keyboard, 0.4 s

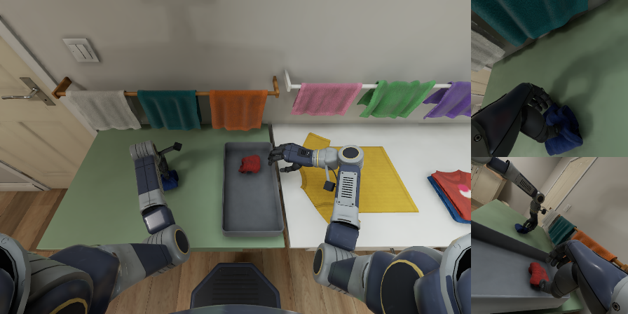R 154 606 381, -44 88 17, -82 -47 33, 37, tips 15 21 124, 21 73 125, 4 73 125, -13 73 122, -28 76 109. L -298 718 421, 10 97 -21, 40 -23 -88, 42, tips 15 -18 124, 21 -74 125, 4 -74 125, -12 -75 122, -28 -77 109. Base. Head 0 55. Camera 1559, 0 82 57, 100 0 0

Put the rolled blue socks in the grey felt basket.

L> d1 r12 s2 k5 l2 z3 thumb -1 -1 0 index 0 -1 0 ring 0 -1 0
